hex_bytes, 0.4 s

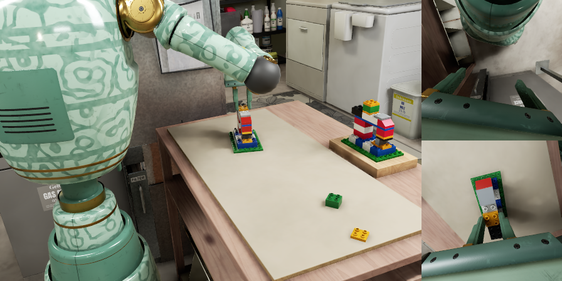R 73 433 1220, 0 100 -1, -100 0 -7, 31. L -421 608 1182, 0 100 0, -100 0 7, 110. Base. Camera 1321, -3 41 91, 100 8 0

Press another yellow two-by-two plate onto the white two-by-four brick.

7EC7FC86D800800800CB8800800800800800800000800800800
